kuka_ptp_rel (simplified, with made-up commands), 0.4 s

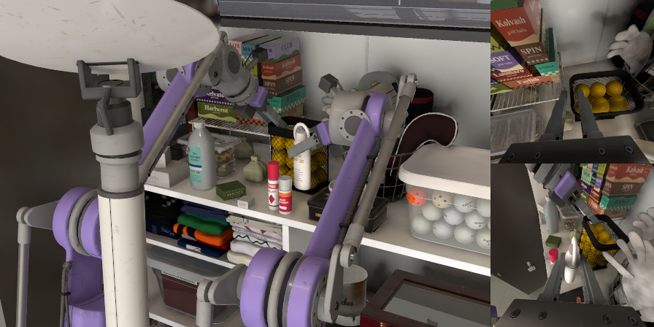R joints -9 5 61 55 63 102, 489 77 1365, 29 79 -53, 94 -35 0, 26. L joints 5 9 52 12 39 164, 595 200 1370, 73 -6 -68, -8 -100 0, 20. Torso joints 321. Camera -497 -502 1779, 76 55 -36, 57 -82 -4

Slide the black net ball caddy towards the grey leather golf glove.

R: PTP_REL {A1 -2.28, A2 2.28, A3 4.74, A4 -0.74, A5 -1.36, A6 1.23}
R: GRIP(24.1)
